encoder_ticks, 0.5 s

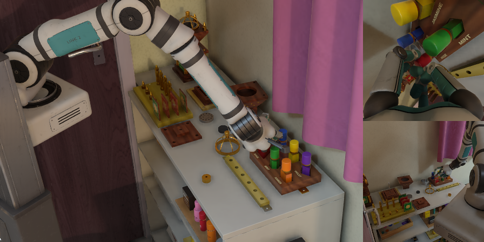R joints 58 59 87 -111 -49 -62, 539 -424 87, 67 26 -70, -54 81 -22, 26, tips 0 -23 147, -22 7 87, -9 -14 111, -13 18 147, -39 -13 146. Torso joints 766. Base. Camera -594 -1286 1115, 57 61 -55, 69 -72 -8
2703,2723,3042,790,1494,1345,26,0,-23,147,-22,7,87,-9,-14,111,-13,18,147,-39,-13,146,766,0,0,2048

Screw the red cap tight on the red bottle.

2703,2724,3040,789,1494,1346,6,0,-8,143,-20,7,93,-12,-16,105,-4,4,143,-39,-13,146,766,0,0,2048
